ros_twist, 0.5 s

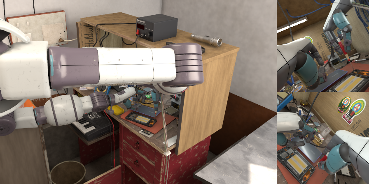R 803 2 858, 3 7 -100, 79 61 6, 0, tips 21 44 153, 25 70 155, 9 56 79. L 794 100 830, 71 -25 -65, -66 5 -75, 0, tips 24 -45 133, 27 -72 135, 9 -54 93. Base. Camera -74 -853 1592, 58 66 -47, 76 -65 3

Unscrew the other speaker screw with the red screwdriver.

right_twist: {linear: {x: -0.006, y: -0.001, z: 0.004}, angular: {x: 0.00, y: -0.01, z: -1.13}}
right_gripper: {position: 0.000}
right_thumb: {thumb_x: 0.000, thumb_y: 0.000, thumb_z: 0.000}
right_index: {index_x: 0.000, index_y: 0.000, index_z: 0.000}
right_middle: {middle_x: 0.000, middle_y: 0.000, middle_z: 0.000}
left_twist: {linear: {x: 0.000, y: 0.000, z: 0.000}, angular: {x: 0.00, y: 0.00, z: 0.00}}
left_gripper: {position: 0.000}
left_thumb: {thumb_x: 0.000, thumb_y: 0.000, thumb_z: 0.000}
left_index: {index_x: 0.000, index_y: 0.000, index_z: 0.000}
left_middle: {middle_x: 0.000, middle_y: 0.000, middle_z: 0.000}
cmd_vel: {linear: {x: 0.000, y: 0.000}, angular: {z: 0.000}}
